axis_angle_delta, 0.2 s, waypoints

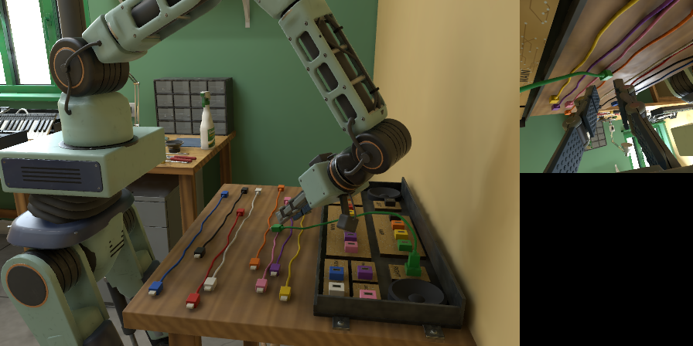R 413 27 59, -53 56 -64, -73 -68 0, 24. Base. Camera 491 -766 384, -17 94 -29, 98 17 -1

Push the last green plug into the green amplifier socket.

position: -0.5 0.6 -0.1; rotation: 0.12 -0.16 0.98 4.6; gripper: 2.7
base: 0.0 0.0 0.0
